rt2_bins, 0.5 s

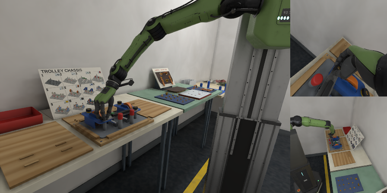R 225 -634 91, 0 -2 -100, 99 -16 1, 16, tips 15 30 124, 25 59 126, 6 64 125, -10 40 61. Base. Camera 803 -223 383, -90 -34 -26, -37 93 6

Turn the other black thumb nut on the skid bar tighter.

0 128 128 127 133 138 94 252 128 128 128 128 128 128 128 128 128 128 129 125 128 128 128
